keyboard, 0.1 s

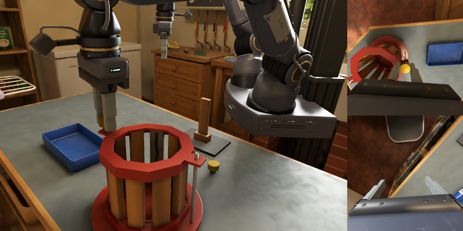R -31 158 991, 0 100 0, -1 0 -100, 110. L -120 192 414, 0 100 0, -61 0 80, 26. Base. Camera 1180, 1 40 92, 100 -3 0

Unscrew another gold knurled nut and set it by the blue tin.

L> q11 x10
